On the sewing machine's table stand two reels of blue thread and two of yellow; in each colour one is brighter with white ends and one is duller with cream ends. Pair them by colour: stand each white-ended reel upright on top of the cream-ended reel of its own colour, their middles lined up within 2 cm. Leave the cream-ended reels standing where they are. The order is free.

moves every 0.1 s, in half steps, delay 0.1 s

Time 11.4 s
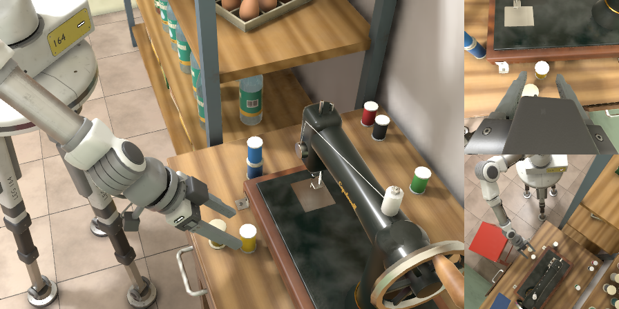C546 R499684383564576511516500401054e400577397

R533540506
R527530504
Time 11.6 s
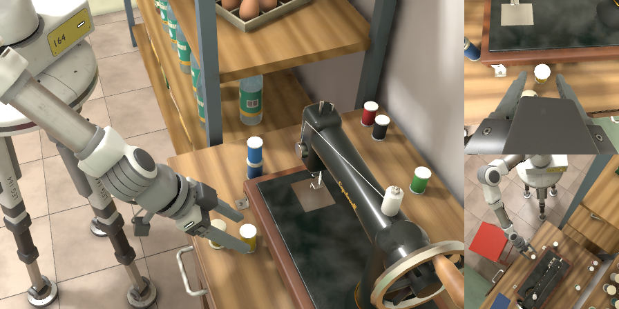C546 R502689383563577511516500401054e403581397

R513518501
R506508501
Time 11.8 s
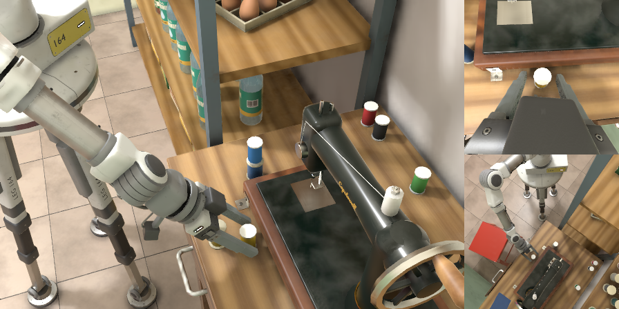C546 R504691383564577510516500401054e405583396

hold
R500498500500500500460
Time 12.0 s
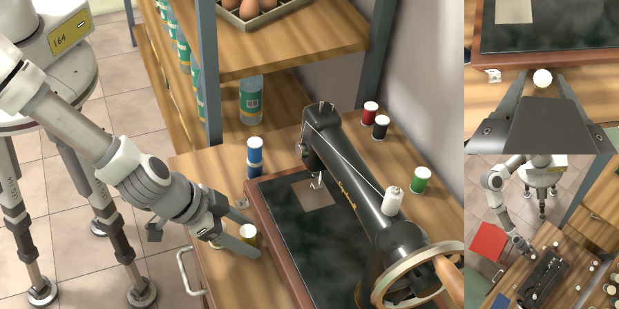C546 R504691383564577510516500401054e405583396

R500498500500500500460
R500500500500500500460
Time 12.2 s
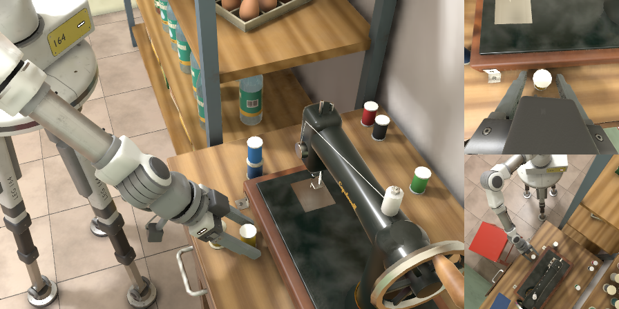C546 R504691384563577510516500401046e405583396

R500500500500500500461
hold
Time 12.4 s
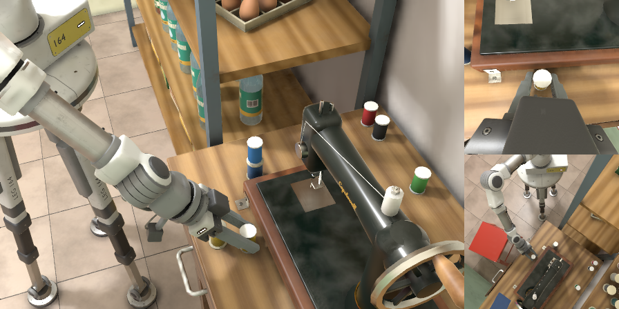C546 R504691383564577510516500401028e405583396

hold
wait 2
R500484500
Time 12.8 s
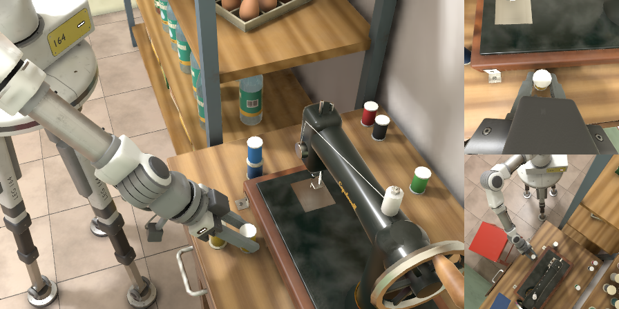C546 R504691384564577510516500401027e405583396

R500464500
R498436501
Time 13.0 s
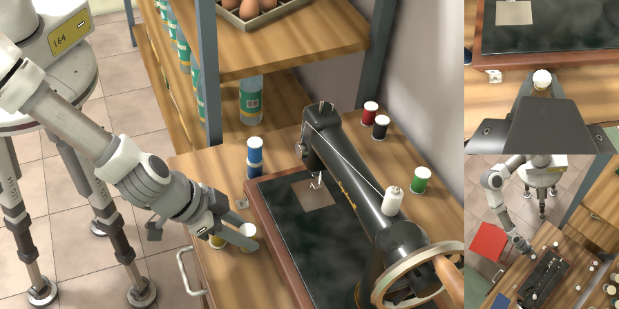C546 R504688383564577510516500401027e405581397

R494422502
R482422505502502499500
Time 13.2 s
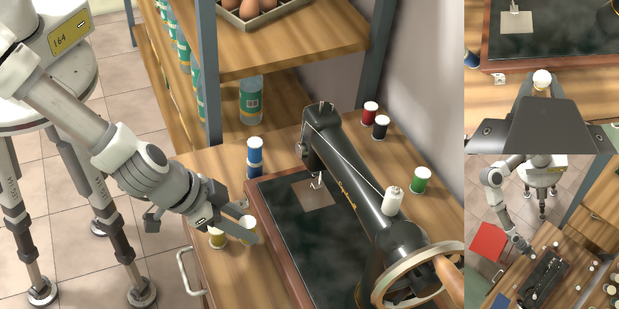C546 R504680384564577510516500401027e404574399

R467438508
R449462511
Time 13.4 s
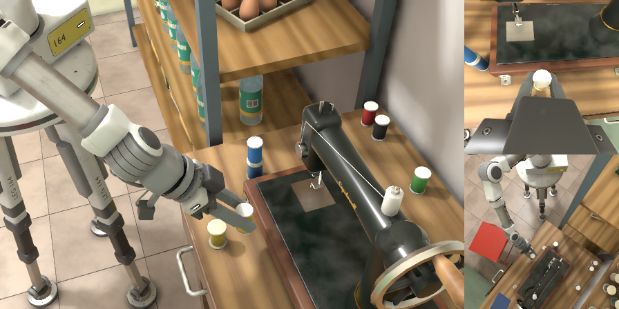C546 R501674384564576510515500401027e400569401

R439484510500500500500
R448506509
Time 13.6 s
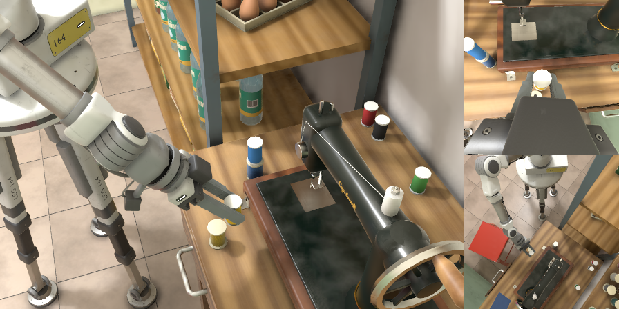C546 R495672385564576510515500401027e395566401

R467518505
R487516502
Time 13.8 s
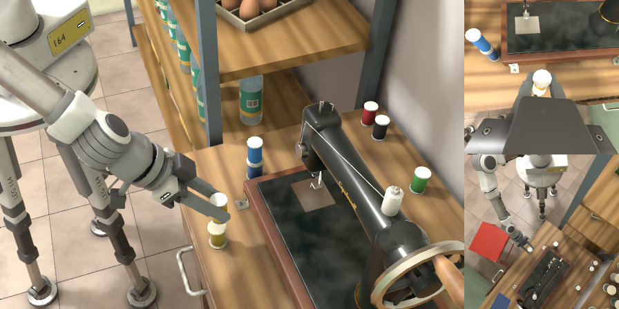C546 R491673386564576510515500401027e391566400

hold
R498500501498500501500
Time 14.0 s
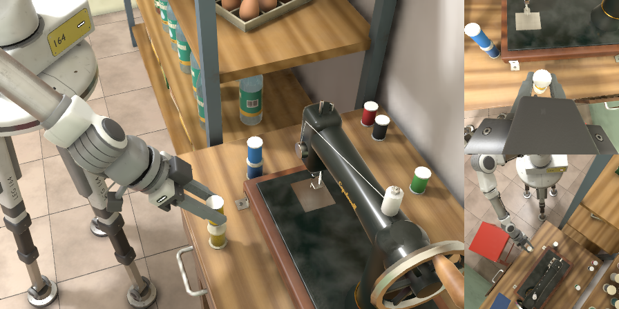C546 R490674386564576510515500401027e391567400

hold
hold
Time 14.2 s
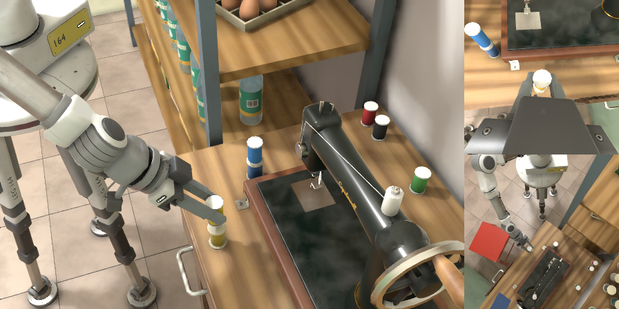C546 R490674386564577509515500401027e391566400

R500514500
R500524500
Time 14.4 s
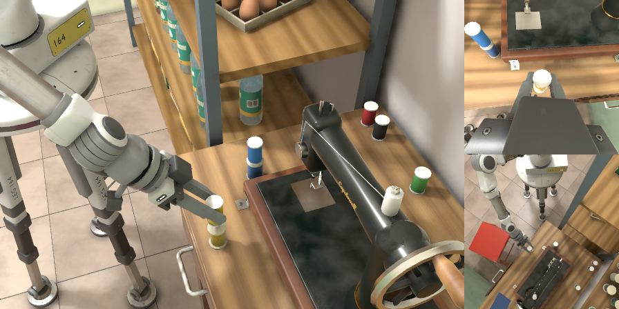C546 R490676386564577510515500401027e391567400

R500528500
R500520500500500500521
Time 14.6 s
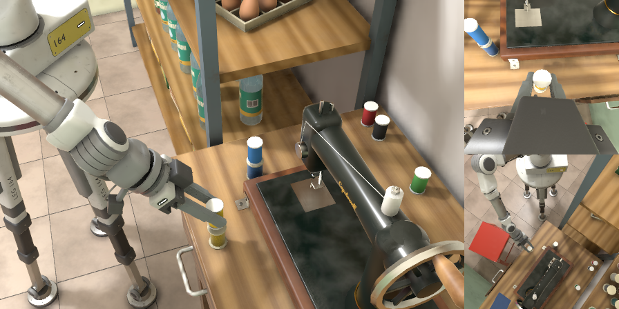C546 R490678386564577510515500401027e391569399

R500512500
hold
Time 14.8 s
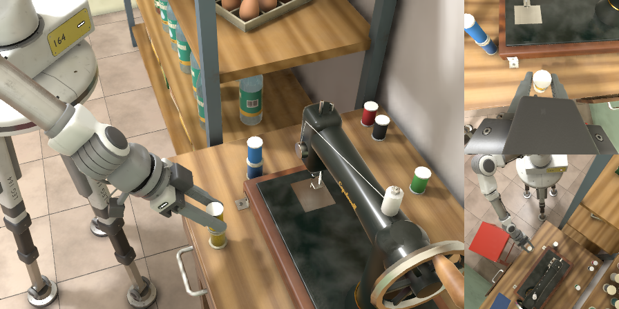C546 R490679386564577510515500401048e392570398

hold
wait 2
R489486498
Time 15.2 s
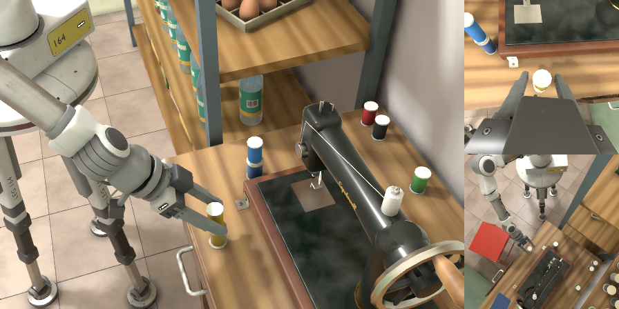C546 R490679386564577510515500401048e392570398

R478472496
R461452493
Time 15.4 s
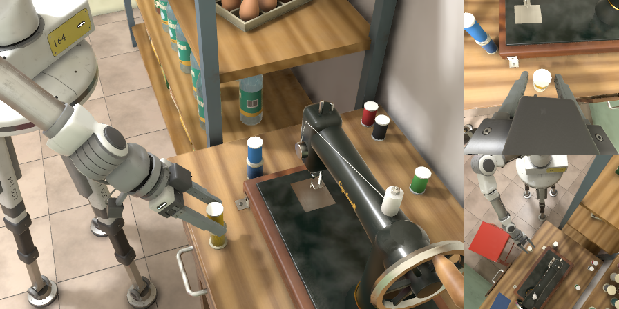C546 R488677386564577509515500401048e390568399

R452442494
R446426491
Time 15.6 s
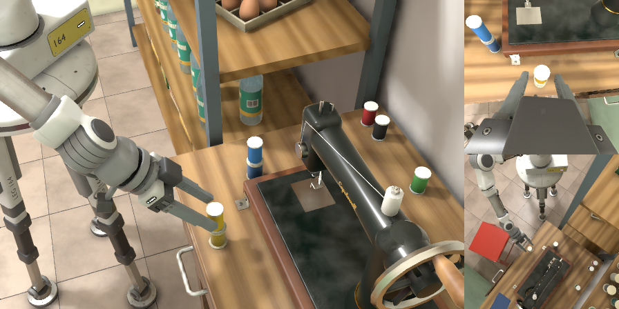C546 R484671385564577509515500401048e385564401

R451422492
R462434494
